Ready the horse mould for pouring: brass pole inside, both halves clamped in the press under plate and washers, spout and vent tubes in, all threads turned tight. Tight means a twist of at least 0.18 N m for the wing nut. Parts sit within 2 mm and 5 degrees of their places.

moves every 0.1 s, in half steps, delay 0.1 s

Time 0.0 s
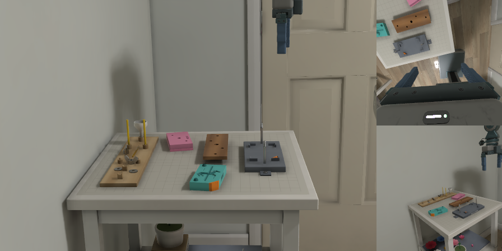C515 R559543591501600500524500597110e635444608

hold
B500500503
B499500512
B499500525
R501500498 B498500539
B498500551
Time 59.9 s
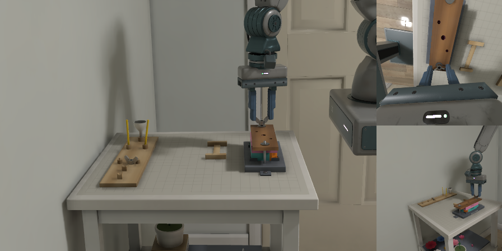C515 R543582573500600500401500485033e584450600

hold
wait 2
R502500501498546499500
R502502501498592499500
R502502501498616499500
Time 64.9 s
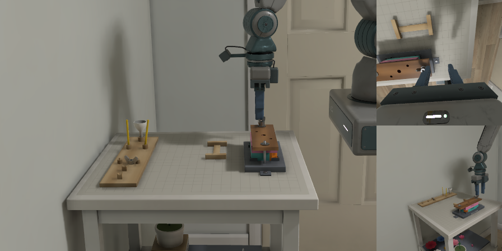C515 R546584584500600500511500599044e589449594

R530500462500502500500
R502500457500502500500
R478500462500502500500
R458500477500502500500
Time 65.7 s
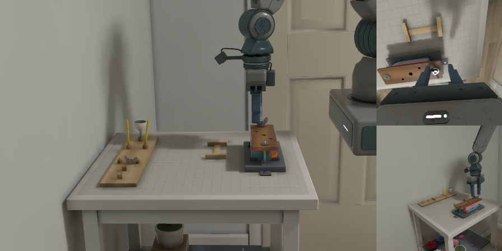C515 R539584579501600500514500599044e584451592

R521500540
R540500526502502501500
R553502508501502498500
R551502484501504498500
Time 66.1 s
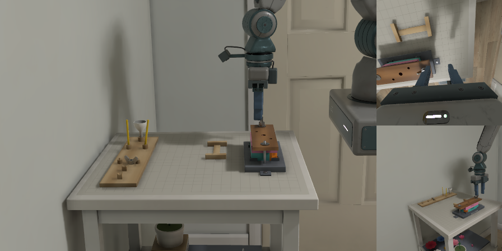C515 R543584584499600500516500599044e587449594

R541500466
R514500457500502500500
R488500458500502500500
R463500471
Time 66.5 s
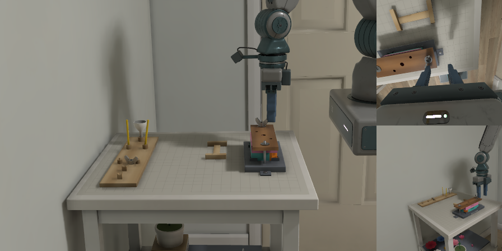C515 R549584578500600500518500598044e591448592

R451500489498502499500
R452500514497504501500
R465500528499504502500
R483500525
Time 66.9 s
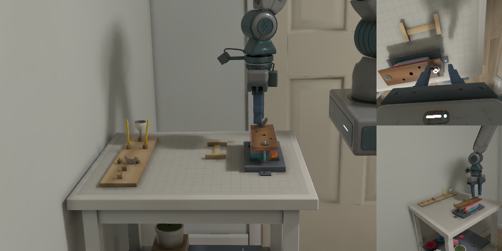C515 R541584577500600500520500598044e586450590

hold
hold
hold
R497486498
R485474494500496500500
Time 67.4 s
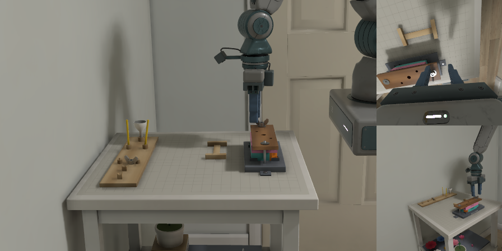C515 R539584579500600500521500598044e585451591

R450476478500482500500
R413490463500466500500
R385502451501450498500
R375508447502438501500
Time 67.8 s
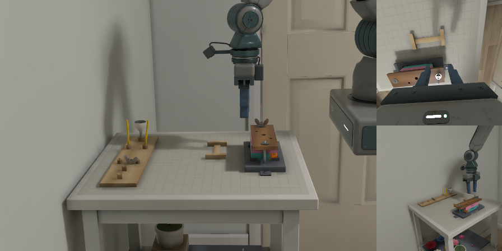C515 R530580575500600500509500600044e582452591

R373510444502428501500
R371510443500424500500
R370512444500422500500
R372514445499424502500
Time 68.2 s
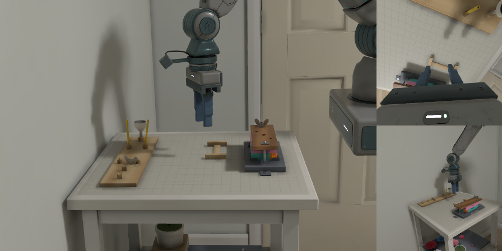C515 R504582564501600500461500592044e564464588

R375518445499428502500
R379518445501436503500
R396518455501450503500
R417516463499464502500
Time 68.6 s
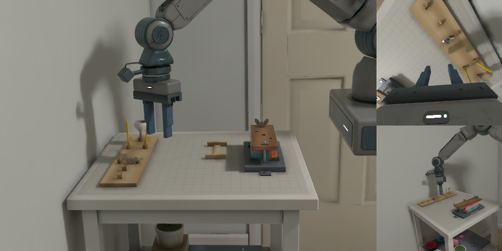C515 R478585553501600500421501561044e546483586

R444514476499478502500
R468514483499488502500
R486508492
hold
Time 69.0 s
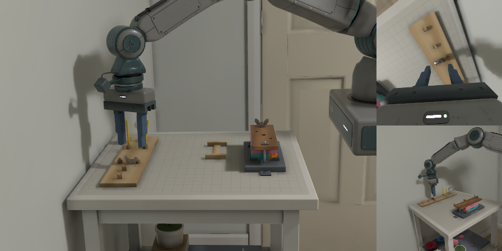C515 R465589547500600500411501545044e539498582

hold
hold
R500506500
R500516500
R498526499
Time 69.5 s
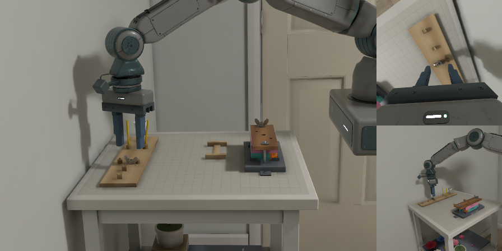C515 R464590547500600500411500545044e538499582

R498530499500502500500
R500524500
R500516500
R500506500
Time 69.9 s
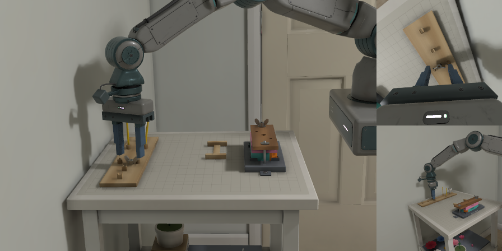C515 R464595546500600500411500546044e537501582

hold
hold
R502498501500500500483
hold
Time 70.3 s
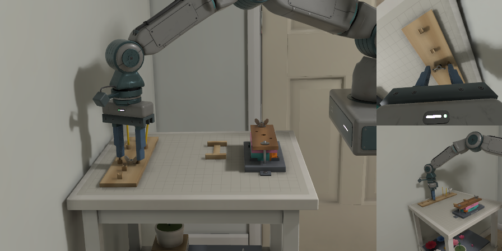C515 R464596546500600500411500546042e537502582

R500500500
hold
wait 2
R503484499500498500500
R510464499500494500500
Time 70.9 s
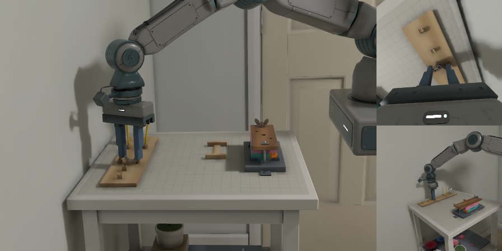C515 R464596546500600500411500546033e537502581

R537440496500484500500
R567430493500474500500
R602434488500462500500
R624450483500454500500
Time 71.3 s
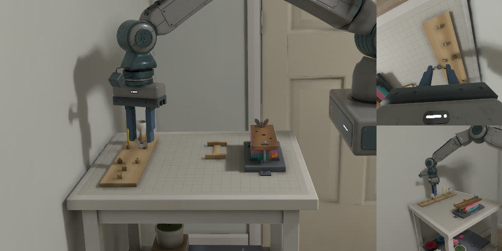C515 R473584545499600500406500533033e542490584

R637468481501448498500
R638478482501444498500
R641488481501444498500
R641492481501446498500
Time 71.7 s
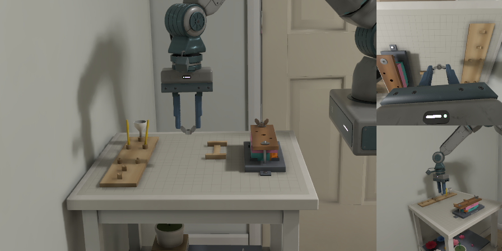C515 R501577541499600500400499495033e557471587

R639500480501448498500
R632504480500454500500
R614508484500466500500
R591512487501476498500
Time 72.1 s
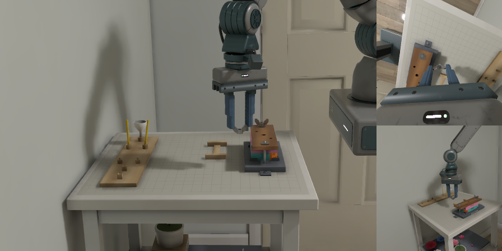C515 R532577537499600500409499459033e572458588

R558516492501486498500
R530516497
R510510499498498499500
R503504499
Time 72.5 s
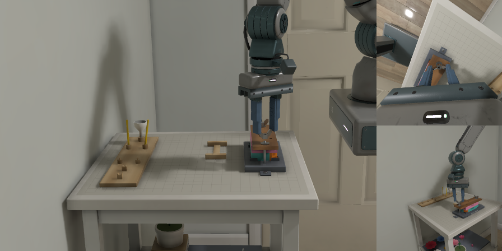C515 R540580536500600500411500454033e574457587

hold
hold
R499500502
R498502503
R498506503
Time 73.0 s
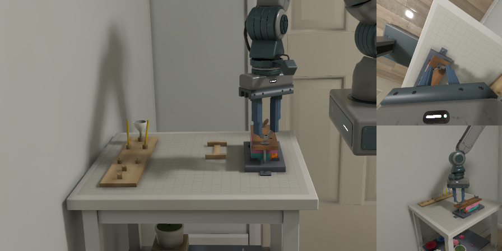C515 R540580536500600499412500453033e574457587

R499508502
R500508500
R500506500
R502506501
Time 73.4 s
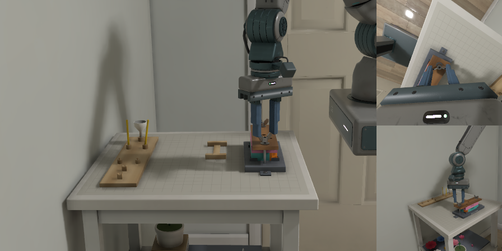C515 R540582536500600499412500453033e573458587

hold
R500500500
R502500501
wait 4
R502500501501546498500
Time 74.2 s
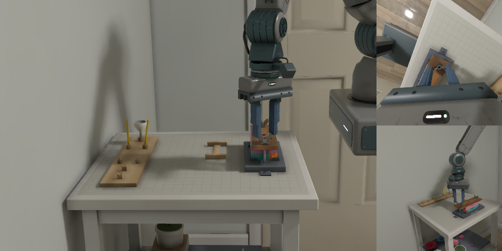C515 R540582536500600499412499453033e573458586

R502502501501592498500
R503502499500616500500
R503502499498618499500
R503502499498618499500
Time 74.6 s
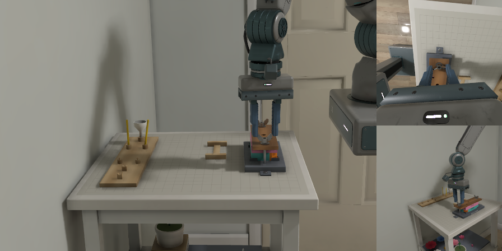C515 R540582536499600500400499503033e576457582

R503502499499618497500
R503502499499618497500
R503502499498610499511
R503502499498572499500
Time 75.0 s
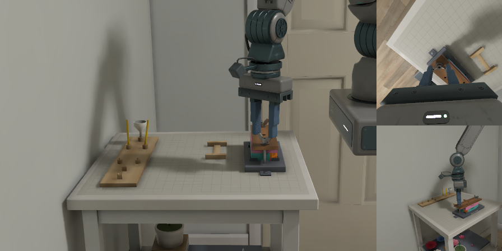C515 R540582536499600500435499576033e580456577

R503500499498530499500
hold
R498500499
R489504496
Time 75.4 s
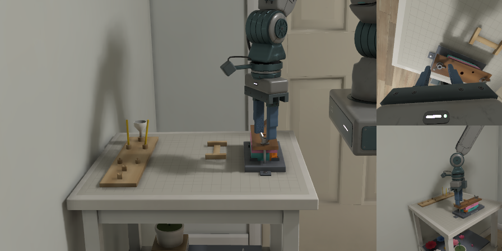C515 R540582536499600500463500593044e582455575

R475506495
R463504508
R461502523
R470500538500496500500
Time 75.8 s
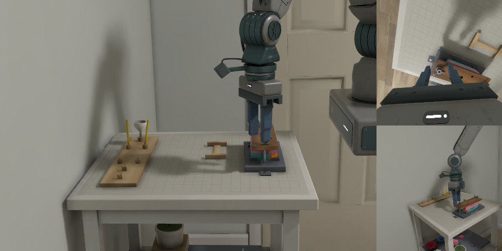C515 R536583536500600500462500593044e579457574

R489500542500494500500
R511500541500492500500
R529500538500490500500
R542500523500490500500
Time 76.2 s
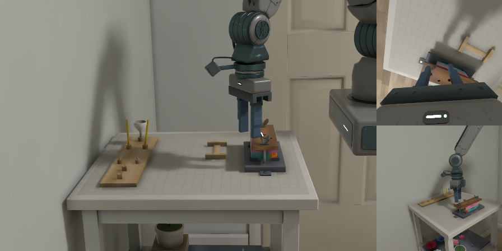C515 R533583544500600500459500591044e578456579

R549500508500492500500
R541500482500492500500
R525500466501490498500
R500500456501490498500
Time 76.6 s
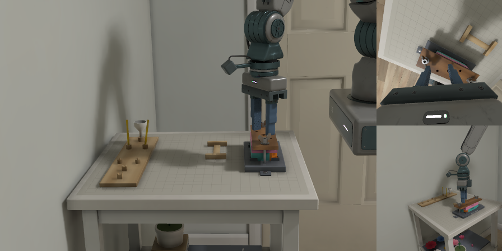C515 R542583545500600500453500588044e583454579

R478500455500490500500
R459500467500492500500
R450500482500492500500
R452500507500492500500
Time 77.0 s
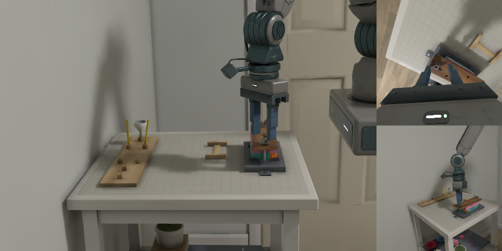C515 R538583538500600500448500585044e579456576

R463500527499490502500
R486500540499492502500
R509500545500492500500
R530500539500490500500
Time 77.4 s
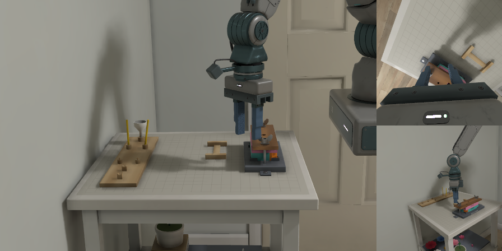C515 R531583541500600500442500582044e576458579

R543500525500490500500
R546500504500492500500
R538500483500492500500
R520500463500490500500
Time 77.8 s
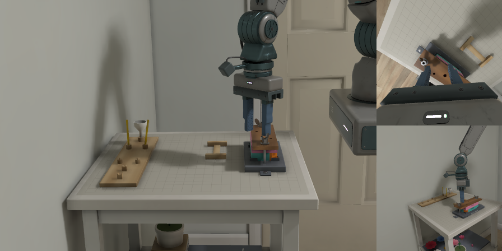C515 R538583546500600499437500578044e580455582

R502500453500490500500
R476500454500490500500
R459500464500490500500
R452500483500492500500
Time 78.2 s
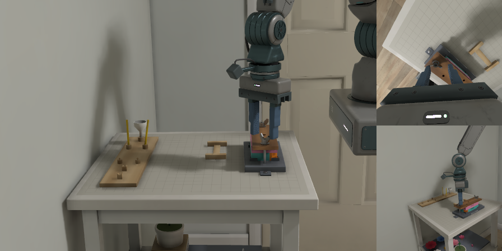C515 R539583539500600500432500574044e579456578

R456500507500492500500
R469500528500492500500
R486500543500492500500
R509500547500492500500
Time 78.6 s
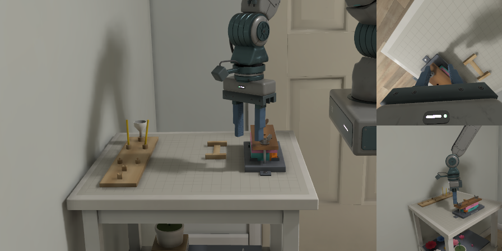C515 R531583538500600500428500569045e574459578

R528500542500490500500
R544500524502490501500
R547500502502490501500
R535500476500490500500
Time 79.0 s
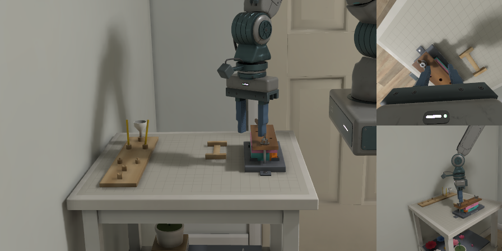C515 R535583546500600500424500564044e577456583

R521500461501492498500
R496500451500492500500
R476500451500490500500
R460500465498490499500
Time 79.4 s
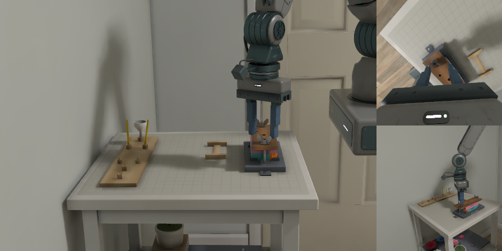C515 R539583540500600501420499560044e578456579

R454500487498492499500
R458500512500492500500
R470500531500492500500
R491500543499492502500
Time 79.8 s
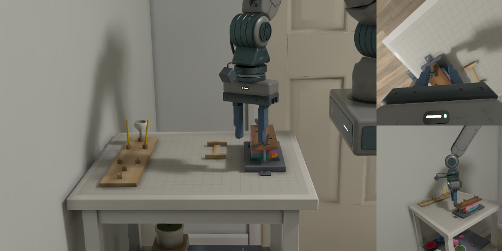C515 R531583536500600500416500554045e573460578

R511500548499492502500
R530500539502490501500
R541500524502490501500
R541500497500490500500
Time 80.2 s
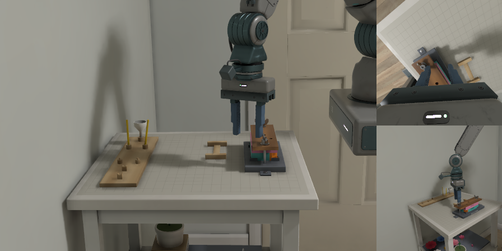C515 R532583544500600500413500549044e574457583

R536500475501490498500
R518500457501490498500
R498500448500490500500
R474500454498492499500
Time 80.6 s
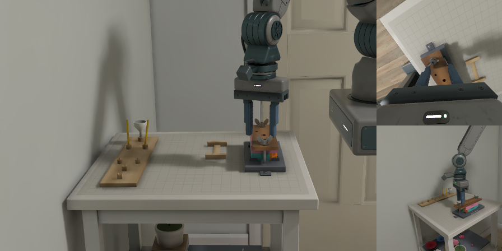C515 R538583541500600500410500543044e577456581

R465500468498492499500
R489500487
R522500499
R534500509
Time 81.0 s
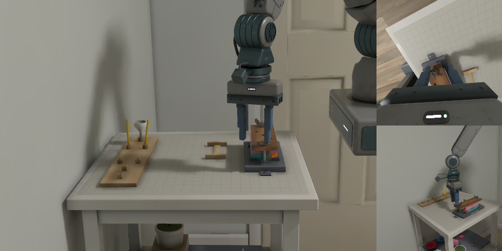C515 R535584534500600500407500537044e574459579

R528500516
R512500514
hold
R502500501
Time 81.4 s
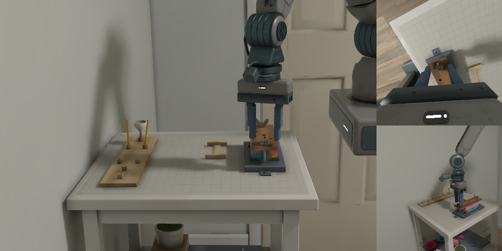C515 R540584536500600500407500538044e577457580

hold
hold
R499500502
R497500501500500500460
R497500501500500500460
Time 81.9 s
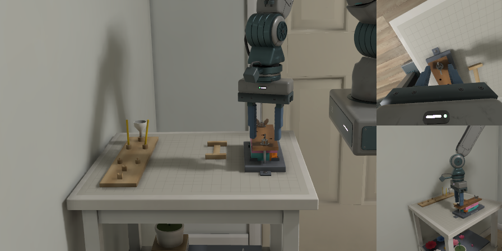C515 R540584536500600500407500538044e577457580

R500500500500500500460
R500500500500500500488
R500500500500506500500
R500500500500534500500
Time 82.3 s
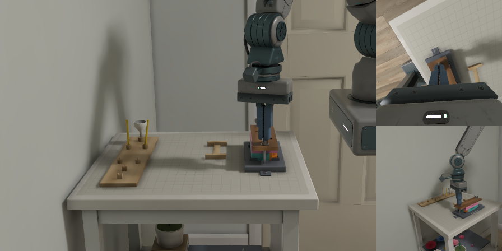C515 R540584536500600500408500538002e576457580

R500500500500564500500
R500500500500582500500
R500500500498586499500
R500498500498586499500
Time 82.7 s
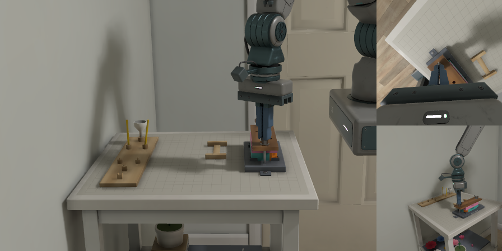C515 R540584536500600500434500575002e579456576

R500498500498586499500
R500498500500586500500
R500498500500584500500
R501498498500568500500
